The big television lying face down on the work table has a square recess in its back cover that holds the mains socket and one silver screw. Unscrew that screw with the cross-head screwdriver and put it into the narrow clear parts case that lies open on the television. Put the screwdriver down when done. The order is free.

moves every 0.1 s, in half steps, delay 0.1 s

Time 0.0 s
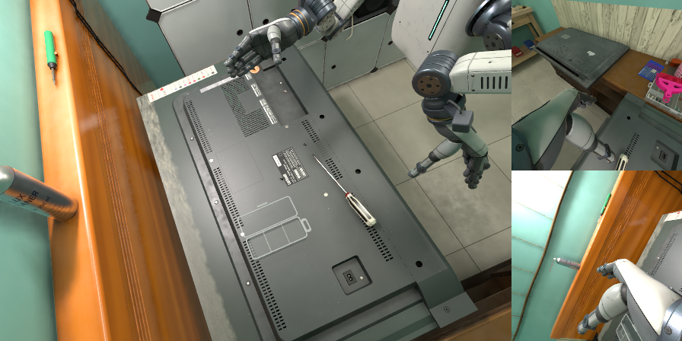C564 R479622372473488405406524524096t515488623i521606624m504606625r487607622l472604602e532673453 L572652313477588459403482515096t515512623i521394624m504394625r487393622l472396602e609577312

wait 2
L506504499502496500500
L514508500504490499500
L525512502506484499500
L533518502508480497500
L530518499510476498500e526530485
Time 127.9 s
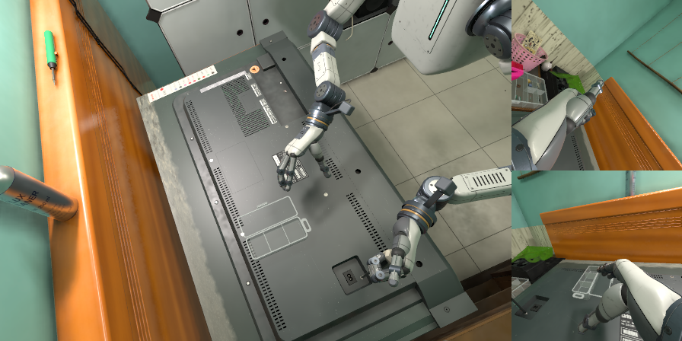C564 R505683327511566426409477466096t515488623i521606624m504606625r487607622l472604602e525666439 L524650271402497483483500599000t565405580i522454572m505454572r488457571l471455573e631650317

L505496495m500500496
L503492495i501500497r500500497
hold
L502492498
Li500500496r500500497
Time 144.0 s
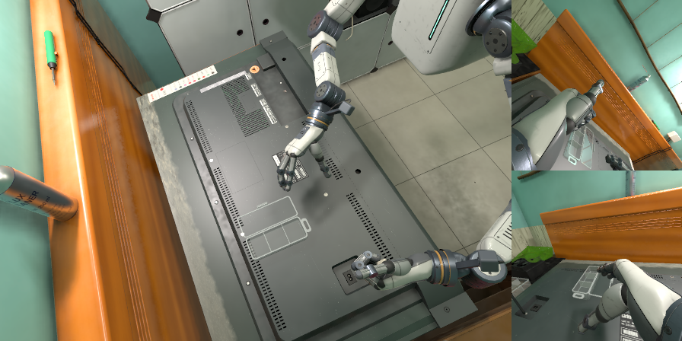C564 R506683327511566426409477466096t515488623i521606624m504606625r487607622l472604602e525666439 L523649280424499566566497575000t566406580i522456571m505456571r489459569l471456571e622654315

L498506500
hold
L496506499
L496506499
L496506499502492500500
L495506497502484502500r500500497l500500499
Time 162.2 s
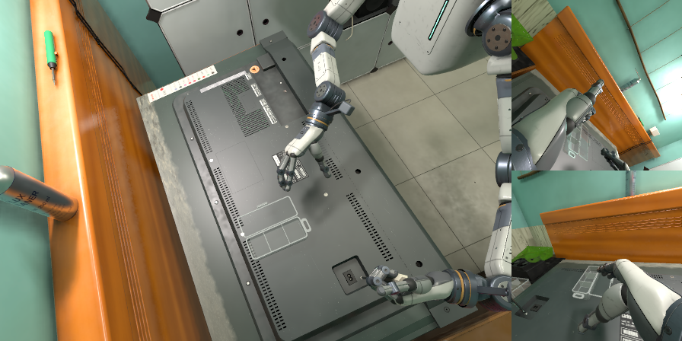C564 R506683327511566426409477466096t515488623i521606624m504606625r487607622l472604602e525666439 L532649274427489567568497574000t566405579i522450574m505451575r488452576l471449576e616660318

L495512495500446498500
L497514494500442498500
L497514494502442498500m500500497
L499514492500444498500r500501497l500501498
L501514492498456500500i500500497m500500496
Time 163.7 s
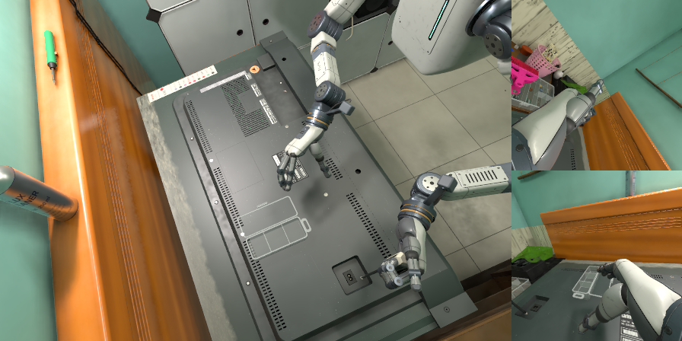C564 R506683327511566426409477466096t515488623i521606624m504606625r487607622l472604602e525666439 L530650266413488452452496588000t567405579i522452573m505454574r488455574l471452574e624659320

L501512492500408500500r500500497
L501510494500410500500
L501510496498418500500i501500496m500500496r500500497l500501499e352512536
L504508497498426500500r500500497
L506508497498438500500m500499496l500501499e391482527
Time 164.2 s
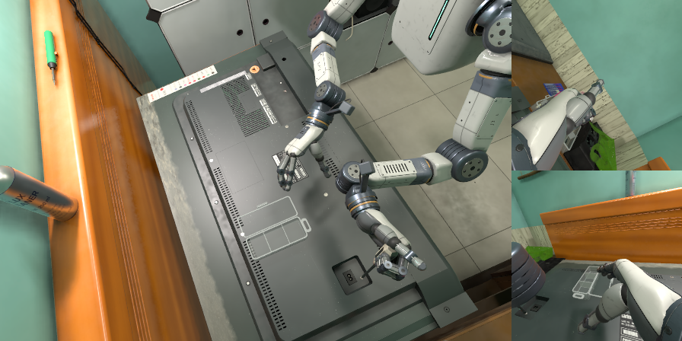C564 R505683327511566426409477466096t515488623i521606624m504606625r487607622l472604602e525666439 L533651262465490407406496535000t566405579i522454572m505455572r488456572l471453573e591670329

L504506499498450500500i500499496m500499496r500500497e407480528
L502506500498466502500
L502508500498482502500i500499496m500499496r500500497l500501499
Li500499496m500499496
L500508500r500500497
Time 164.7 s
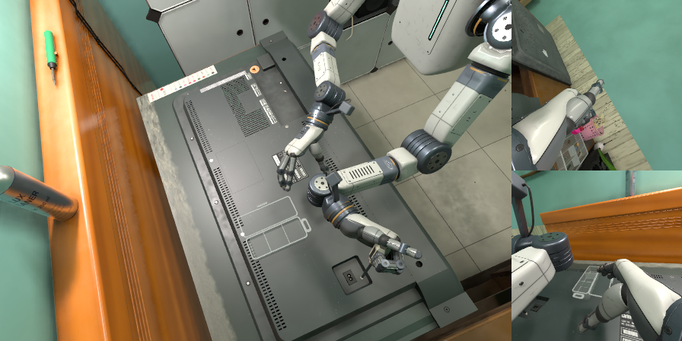C564 R506683327511566426409477466096t515488623i521606624m504606625r487607622l472604602e525666439 L535651262496489401400497505000t567405579i522455571m505456570r488458570l471454573e572665333

Li500499496m500499496l500501499
Li500499497m500499497r500500499l500500499
Li500497504m500498504r500499504l500498501
Li500492511m500490515r500491514l500496502
Li500486516m500484521r499487515l500497502
Li501487512r499489512l500497501
Lt497499500i500493507m500492508r499495505l500497501
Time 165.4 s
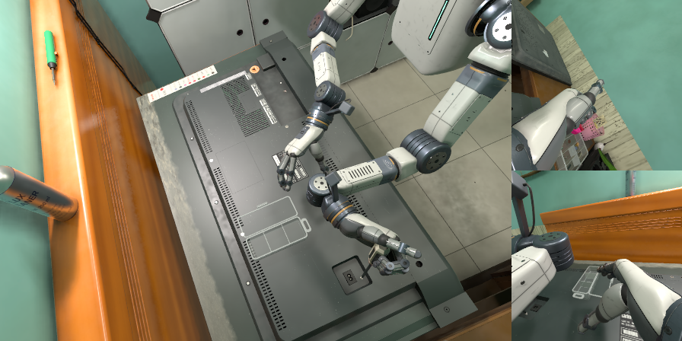C564 R506683327511566426409477466096t515488623i521606624m504606625r487607622l472604602e525666439 L535651262496490401400496504000t566405579i522445585m505445589r488448584l471451575e571665333

Lr500498502l499497501
Ll499497501
Lt498499501l499498500
Lt497499501
Ll500500499
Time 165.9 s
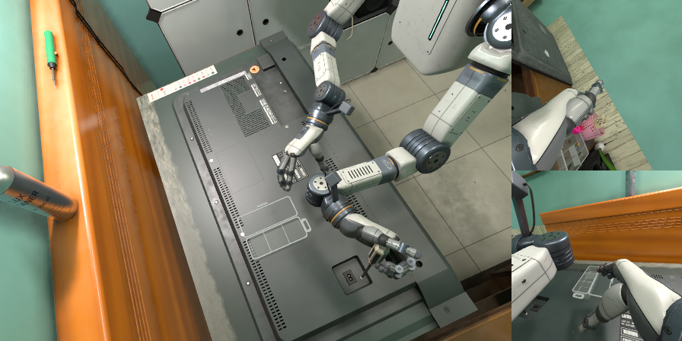C564 R506683327511566426409477466096t515488623i521606624m504606625r487607622l472604602e525666439 L535651262497490401400496504000t565405580i522441589m505440593r488445588l470447577e571665333

L500508500500502500500t497498500l500501499e504508510
L500506500500512500500e515520518
L500506500500522500500l500502498
L498508500498532500500
L498508500498540500500l501502498
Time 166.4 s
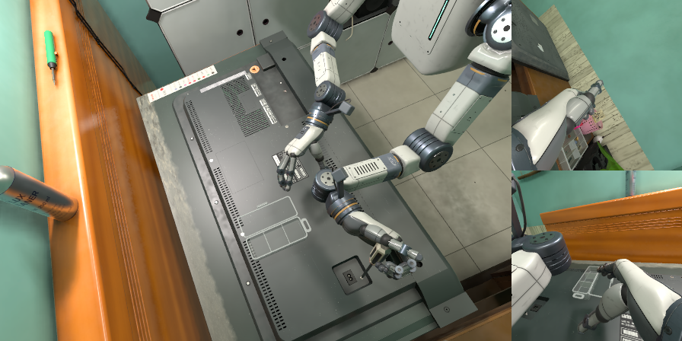C564 R506683327511566426409477466096t515488623i521606624m504606625r487607622l472604602e525666439 L534651262482490402402496519000t564405580i522441589m505440593r488445588l469448577e578670336

L498510500500546500500t498498499
L496510503500552500500
L496510503500558500500l500501498
L497510505500562500500l500501498
L497510505500566500500
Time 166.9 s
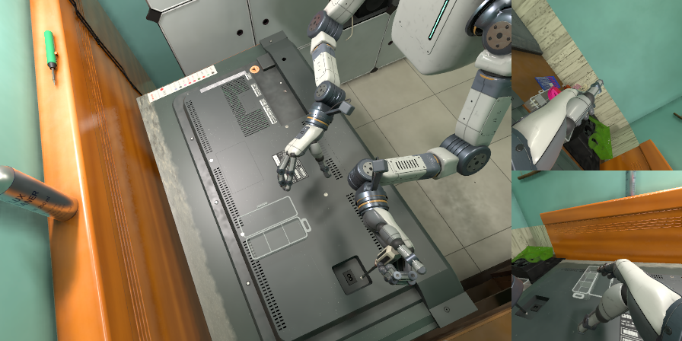C564 R506683327511566426409477466096t515488623i521606624m504606625r487607622l472604602e525666439 L531650264438490423422496563000t565404579i522441589m505440593r488445588l470449576e603674333

L497508507502570502500t497499500
L499508508502574502500
L500508510502576502500
L500506510504574499500l500502496
L500506510506572499500
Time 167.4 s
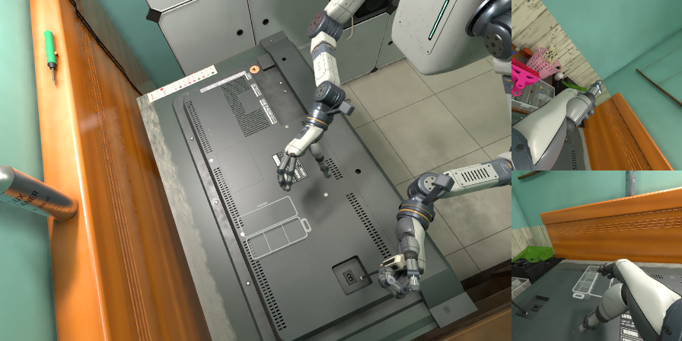C564 R506683327511566426409477466096t515488623i521606624m504606625r487607622l472604602e525666439 L529650267403489477477498597000t564404579i522441589m505440593r488445588l470448577e632659325

L502508510506568499500
L503510508506562499500l501502497
L505512507506562497500
L507512505506562497500l500501497
L509510505506560497500t499499500l500501497
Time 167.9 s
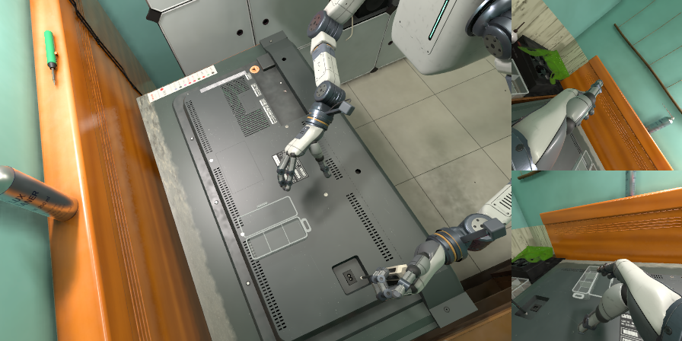C564 R506683327511566426409477466096t515488623i521606624m504606625r487607622l472604602e525666439 L530649271407489535535497594000t564404580i522441589m505440593r488445588l470449576e630661325

L509508505504556497500
L507508505504550497500l500502496
L507508505504542497500l500502496
L507508503504536497500t497499500l500502496
L506508501506528497500l500503497
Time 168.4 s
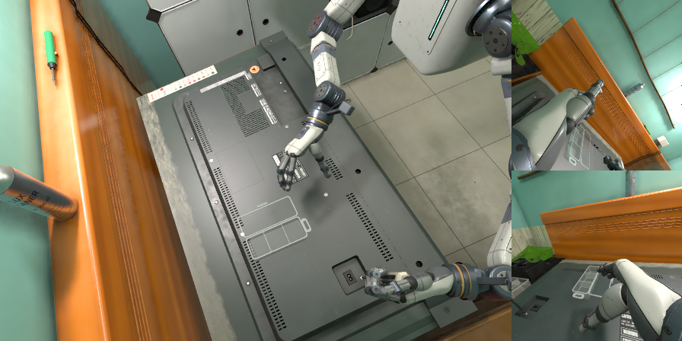C564 R506683327511566426409477466096t515488623i521606624m504606625r487607622l472604602e525666439 L532649274429490570570498571000t565405580i522441589m505440593r488445588l469448575e617655315

L506508501503516495500t497499500l500503497
L504508501503508495500l499504497
Ll497503497
Lt498499500l497503497
Lt499499500i500505491m500506490r500505490l498502498
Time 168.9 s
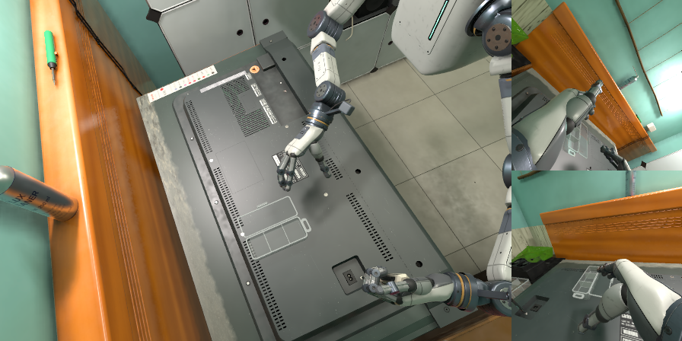C564 R506683327511566426409477466096t515488623i521606624m504606625r487607622l472604602e525666439 L532649274434489575575498566000t564404580i522441589m505440593r488445588l472449575e614654313

Lt501500500i500506490m500506489r500506489l499501499
Li500506490m500506488r500506489l499501500
Li500506489m500506488r500505488
Li500505489m500506488r500499500l499501499
Li501500500m500499500r500500499
